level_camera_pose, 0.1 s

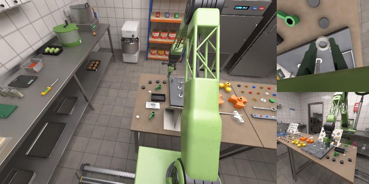R 300 762 844, 0 100 0, 28 0 96, 32. Base. Camera 872, 0 77 64, 100 0 0
R575691461500600500528500596032 B500500500

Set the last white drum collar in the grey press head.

R585687452500600500528500596000
